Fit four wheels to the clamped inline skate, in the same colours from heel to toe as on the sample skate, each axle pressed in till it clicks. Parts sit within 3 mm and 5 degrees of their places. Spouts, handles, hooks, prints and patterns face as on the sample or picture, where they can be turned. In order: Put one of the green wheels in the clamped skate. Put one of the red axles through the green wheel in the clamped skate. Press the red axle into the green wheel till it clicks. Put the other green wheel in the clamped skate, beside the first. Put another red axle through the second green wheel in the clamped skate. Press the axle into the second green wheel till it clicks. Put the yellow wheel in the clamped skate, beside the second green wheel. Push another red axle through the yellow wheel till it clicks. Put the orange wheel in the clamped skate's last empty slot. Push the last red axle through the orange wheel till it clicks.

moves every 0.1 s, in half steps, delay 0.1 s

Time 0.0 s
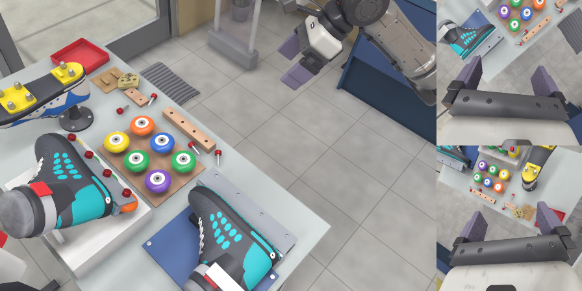C552 R432619483494572431402507516094e410635575 L537622394445583494507512599094e626634408

hold
L498502501
L493506498503498501500
L484512495506494500500
L471520491509490501500e478506493
L458530489511486502500e476508491
L447540489515482501500e469510490
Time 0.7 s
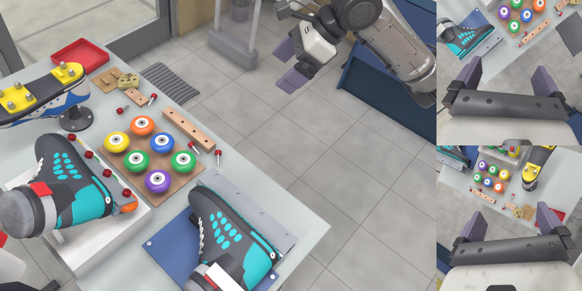C552 R432619483494572431402507516094e410635575 L533625393445583495501507600094e622636407

L437548488517480500500e457514487
L427554489519478500500e449514486
L417564493518474498500e442516486
L410572497518472496500e436514486
L404580504518470496500e432512487
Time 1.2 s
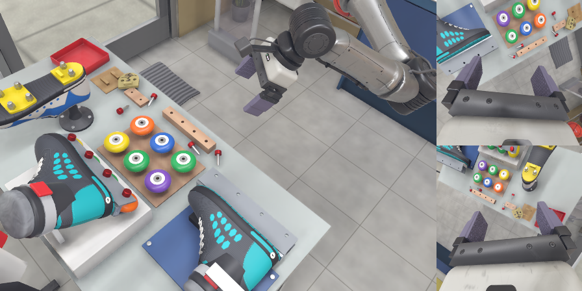C552 R433619483494572431402507516094e410635575 L514640390447584498481491598094e608640403

L401584509515470495500e428508489
L401586513511470494500e423504491
L403588519506470494500e417500493
L406588522504472492500e420498496
L413588524500472494500e417494499
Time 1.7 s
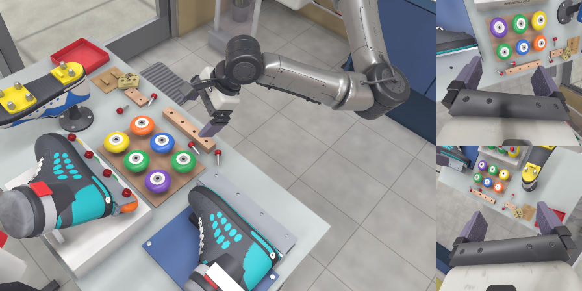C552 R433619483494572431402507516094e410635575 L488662394453588493454482587094e587641401

L419584524496474495500e422490501
L428578523492478496500e423486503
L436572518489480498500e426484506
L446564515487482498500e431482509
L453558510485484499500e434478510
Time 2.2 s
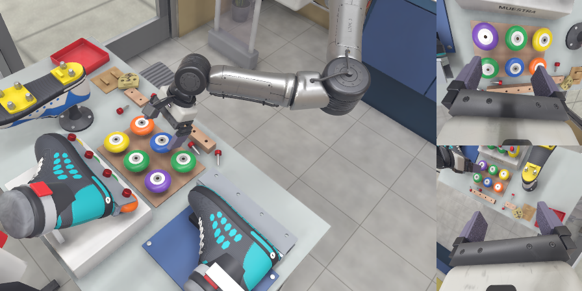C552 R432619483494572431402507516094e410635575 L468683399459589479436489576094e567637402

L461550505484488501500e446480510
L469538502484490503500e451482511
L475530500486492503500e457482511
L478524499489496504500e467488509
L484518495491498503500e471486508
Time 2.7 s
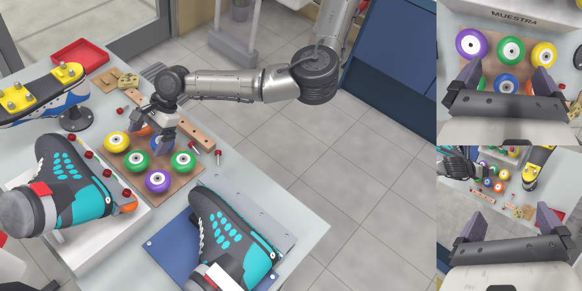C552 R433619483494572431402507516094e410635575 L459695400461584463429498570094e554633405

L490512495492498503500e477490506
L493506498496498501500e489494504
L497504499
hold
hold
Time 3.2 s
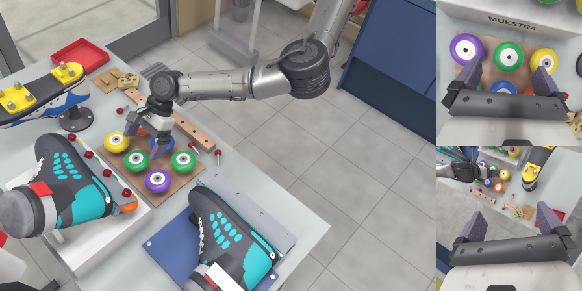C552 R432619483494572431402507516094e410635575 L457697399460582459428500570094e551631406

hold
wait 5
L500504500500500500485
L499512498
L497522497
L494528496
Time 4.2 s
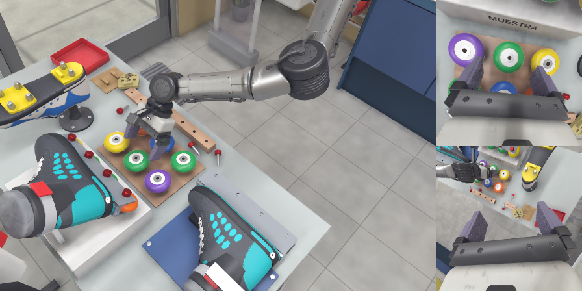C552 R433619483494572431402507516094e410635575 L457699399460582459428500570081e551633406

L494534494
L493536492
L493536492
L493530492
L494522494
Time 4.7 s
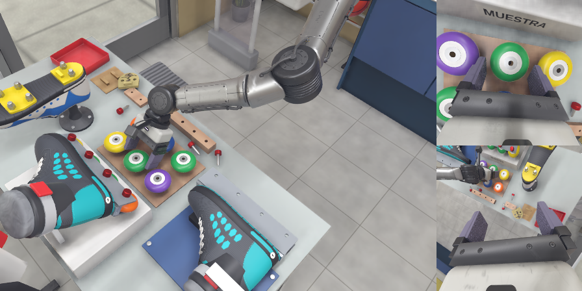C552 R432619483494572431402507516094e410635575 L455708397460582459428500570079e548638409

L497514497
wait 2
L500500500500500500460
L500500500500500500460
L500502500500500500460
hold
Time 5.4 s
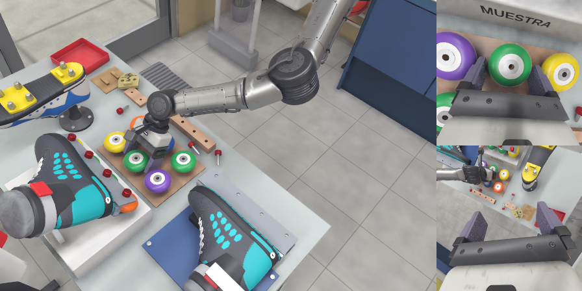C552 R432619483494572431402507516094e410635575 L454710396460582459428500570079e547640409

L500500500500500500460
L500500500500500500460
L500500500500500500490
L500500500500500500490
L500500500500500500490
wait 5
L500490500
L502478499
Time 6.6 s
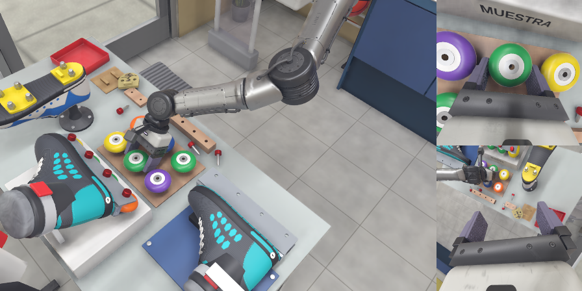C552 R432619483494572431402507516094e410635575 L454710397460582459428500570069e548639409

L506462500e509472489
L515452501e518464483
L541454503
L572462505
L606468506
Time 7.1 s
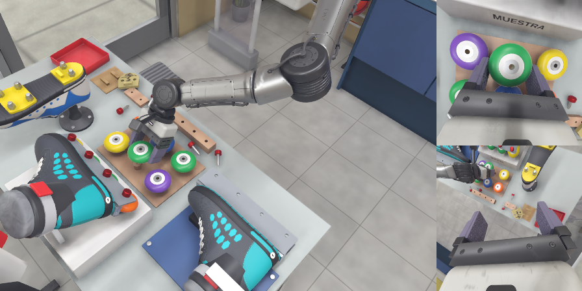C552 R432619483494572431402507516094e410635575 L463699397460582459428500570069e557632404

L627468505
L635470500e626470473
L633474492e626470484
L626480486e627478494
L620486480e624482504
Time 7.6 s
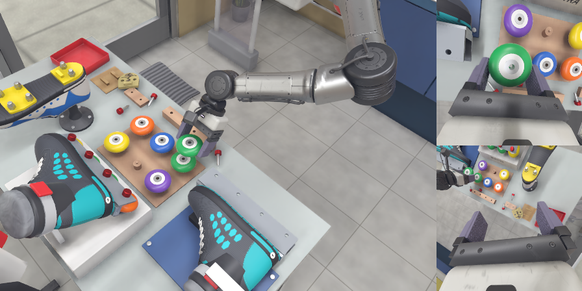C552 R432619483494572431402507516094e410635575 L496692396460582459428500570069e590625398

L615494473e618484512
L609498467
L602504458
L594506453
L587514447
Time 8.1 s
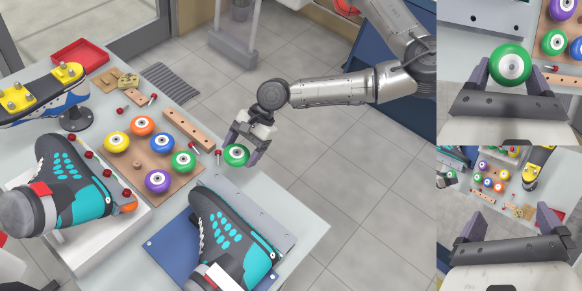C552 R433619483494572431402507516094e410635575 L525691387460582459428500570069e619623403

L581518440
L572524433e548494522
L565528431e533492516
L549526434
L535524443
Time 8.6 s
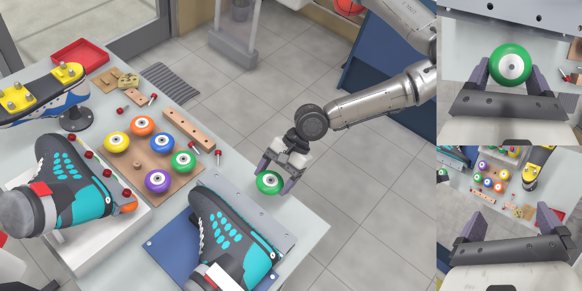C552 R433619483494572431402507516094e410635575 L543698370460582459428500570069e631622409

L512518456
L496512465
L488506477
L488502485
L494502494
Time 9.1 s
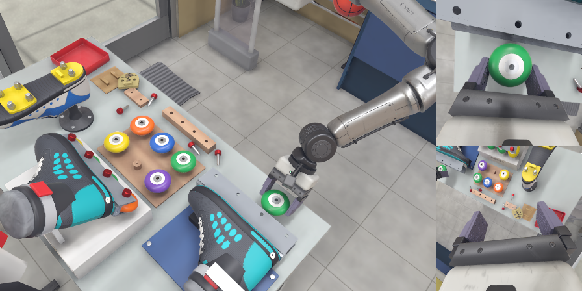C552 R432619483494572431402507516094e410635575 L543701362460582459428500570069e628623407

hold
L500500500
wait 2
L497498497
L493498492
L485500486
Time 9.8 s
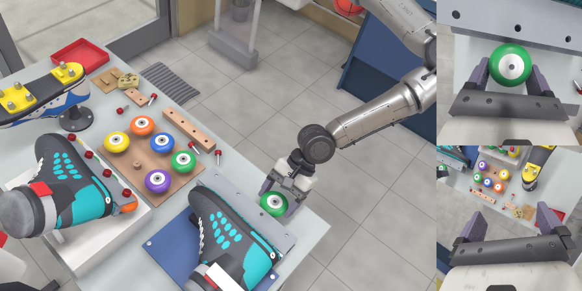C552 R433619483494572431402507516094e410635575 L542701361460582459428500570069e626623407

L480500479
L477500476
L478498478
L484498484
L490498489
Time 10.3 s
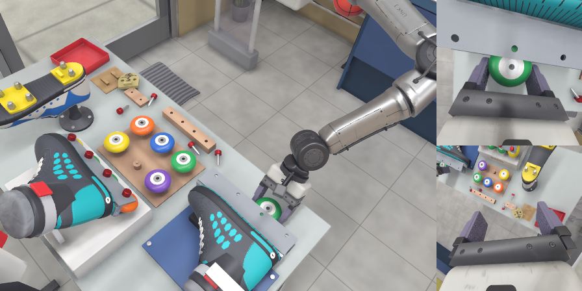C552 R432619483494572431402507516094e410635575 L537701356460582459428500570069e620623404

hold
hold
hold
L499500498500500500510
L499500498500500500505
hold
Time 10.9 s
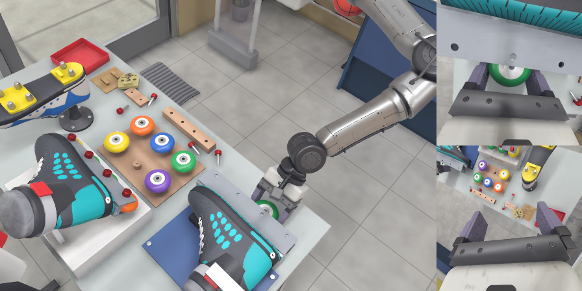C552 R433619483494572431402507516094e410635575 L536701355460582459428500570069e619623404

hold
L504500505
L510502509
L519504519
L529506528
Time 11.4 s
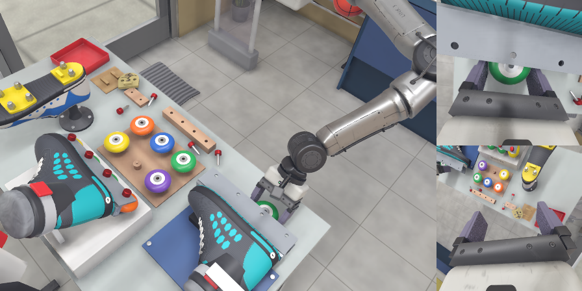C552 R432619483494572431402507516094e410635575 L537701356460582459428500570074e622624405

L529504530500500500476
L521504524
L511502513
L506502504
L500500500
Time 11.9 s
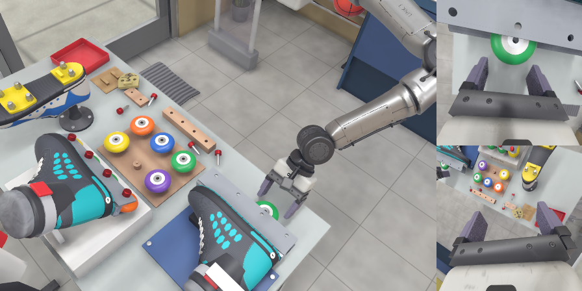C552 R432619483494572431402507516094e410635575 L543702362460582459428500570064e627624407

L497500499e492496496
L494498494e490496495
L492498490e490498495
L490496489e487498494
L487496487
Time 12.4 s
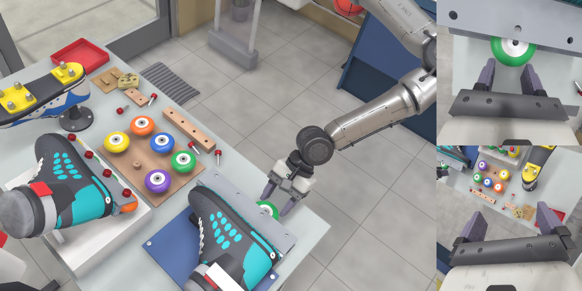C552 R432619483494572431402507516094e410635575 L542702360460582459428500570050e625623406

L488496489
L493498492
hold
L499500498
hold
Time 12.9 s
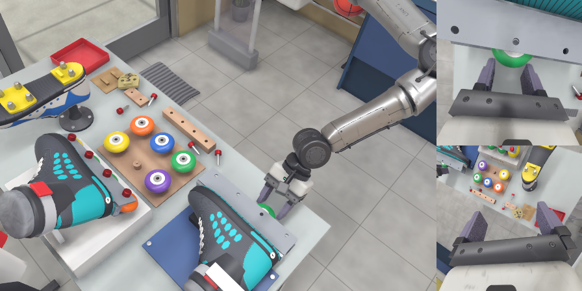C552 R433619483494572431402507516094e410635575 L540701358460582459428500570050e623623405

hold
hold
L507496508
L512494515
L514494527501504497500
L504494541504510494470
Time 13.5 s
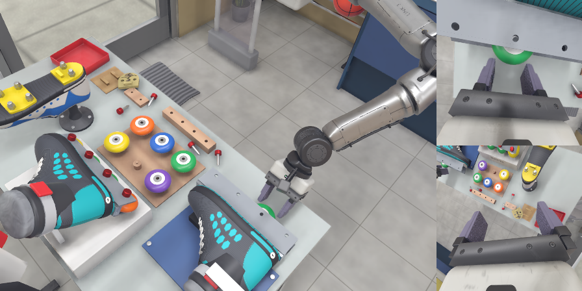C552 R433619483494572431402507516094e410635575 L541700360460582459428500570050e626623407

L483496555509520489500
L460500569514532485500
L439502587519542481500e450484477
L428502603523550480500
L425500608525554481500
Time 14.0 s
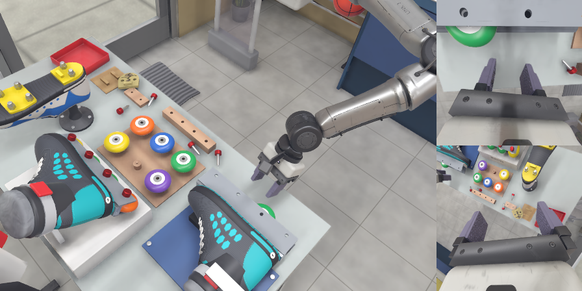C552 R433619483494572431402507516094e410635575 L532700379463591479449499586039e618620403

L428500610526556485500
L434500597524550490500
L442502583521544493500e427500485
L458504561516532497500
L473508539510520499500
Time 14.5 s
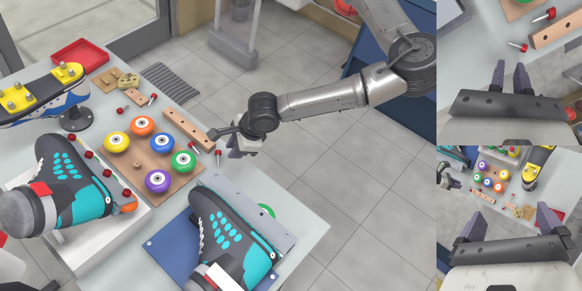C552 R432619483494572431402507516094e410635575 L515700404472595514491483598020e600620399

L489514518
L496514506502502499500
L498508501
hold
hold
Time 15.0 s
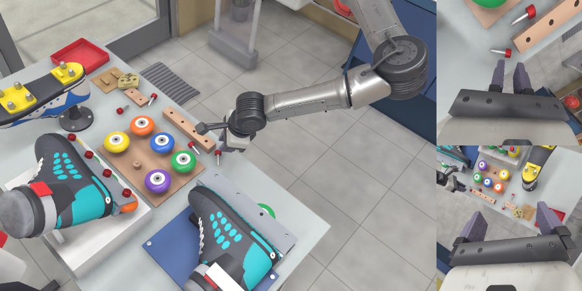C552 R432619483494572431402507516094e410635575 L512703408474595519497480598020e597621398

hold
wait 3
L500506500500502500500
L501512502
L497522503
L495530504
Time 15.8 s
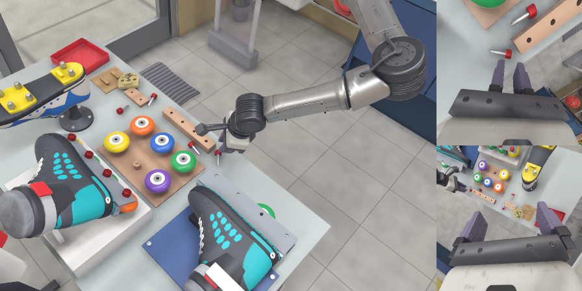C552 R433619483494572431402507516094e410635575 L512705408474595519498480598020e596623398

L495534504
L497532503
L499526503
L498516501
hold
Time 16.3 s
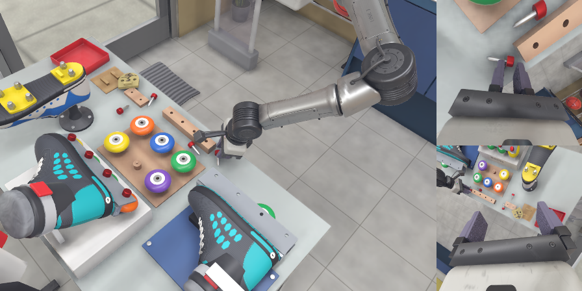C552 R432619483494572431402507516094e410635575 L511713409474595519498480598020e593626398

hold
L500498500500500500480
L500500500
hold
hold
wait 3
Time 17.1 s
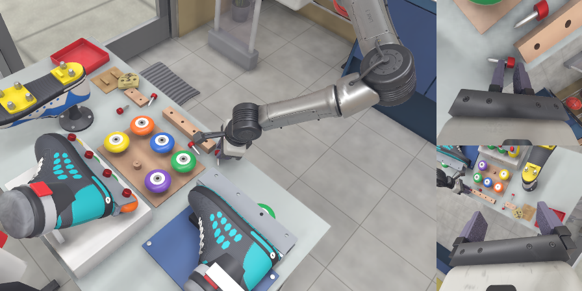C552 R432619483494572431402507516094e410635575 L511713409474595519498480598016e593627398

hold
hold
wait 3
L502488499
L503472497
L504450494
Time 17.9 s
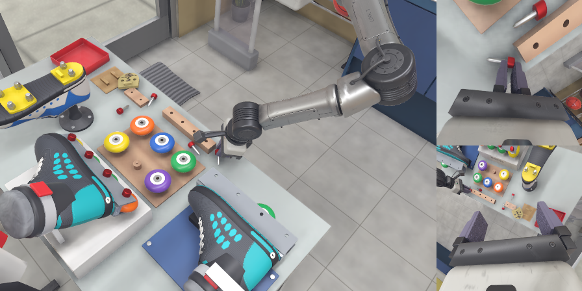C552 R432619483494572431402507516094e410635575 L512710408474595519498480598011e595625398

L507434495e525464500
L505420496e523458500
L502416499e522460501
L500430500e518472502
L500454500e513480502
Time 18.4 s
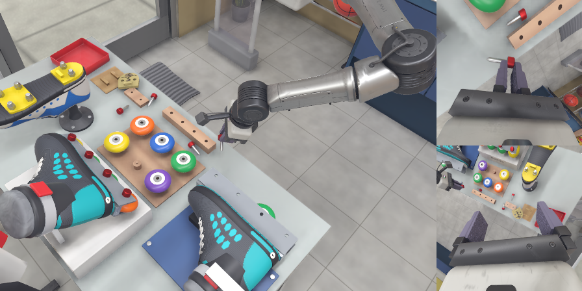C552 R432619483494572431402507516094e410635575 L513691408474595519498480598011e600616399

L500478500e503490501
hold
hold
hold
hold
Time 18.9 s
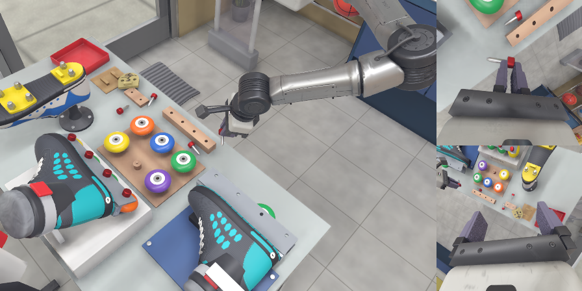C552 R432619483494572431402507516094e410635575 L513688408474595519498480598011e601615399

L498500501
L493500505503498501500
L486500509504496501500
L481502513508492499500e486514496
L474502515511490501500e485522499
L466500518513484502500e482520498
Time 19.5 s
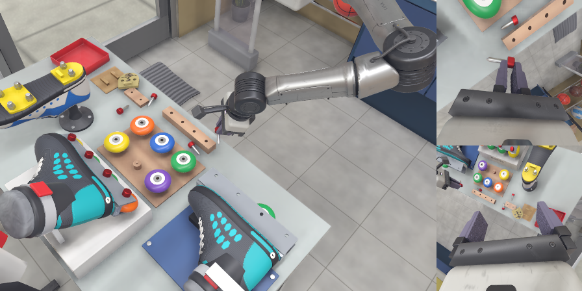C552 R432619483494572431402507516094e410635575 L509688410473593523493474596011e598617398

L462496519516480503500e480520498
L457492517521474505500e483528500
L454488514526466508500e492532501
L451484506533456510500e499538503
L454476490539444516500e512536504
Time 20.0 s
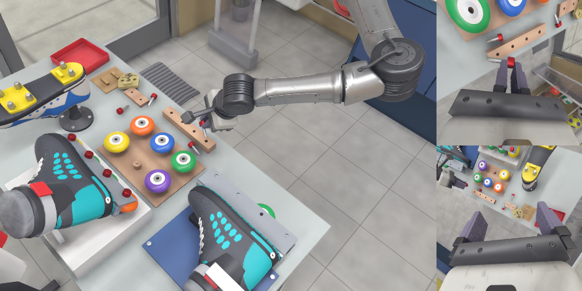C552 R432619483494572431402507516094e410635575 L497686414460586533469454583011e595625398

L461472473539436522500
L474474462534438524500
L488478458527444524500e535498505
L495480455524450526500e537484504
L502480451520452527500e535484505
